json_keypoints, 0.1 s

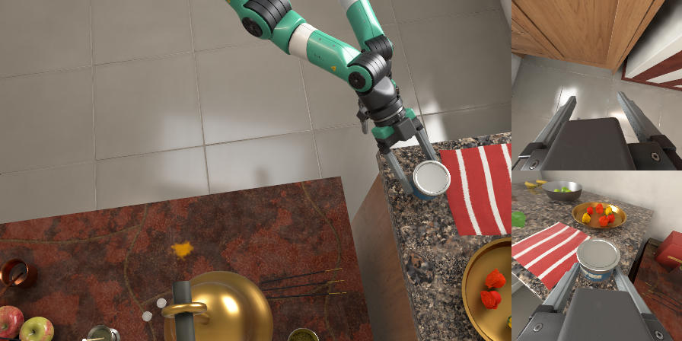R 594 160 961, 79 28 -55, 33 -94 0, 64. L 334 239 628, 42 4 -91, 12 -99 1, 80. Base. Camera 831 -218 1954, -33 6 -94, 29 96 -4
{"right": {"points": [499.3, 127.0, 1027.1, 579.8, 199.8, 961.0, 607.5, 120.8, 960.8]}, "left": {"points": [284.0, 233.4, 737.4, 339.9, 189.1, 628.7, 327.9, 288.4, 628.1]}, "base": [0.0, 0.0, 0.000]}

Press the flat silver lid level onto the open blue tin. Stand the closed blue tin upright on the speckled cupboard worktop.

{"right": {"points": [499.2, 127.6, 1027.5, 581.3, 196.1, 961.5, 606.0, 125.7, 961.3]}, "left": {"points": [284.2, 234.2, 737.6, 340.1, 190.0, 628.9, 328.1, 289.3, 628.4]}}
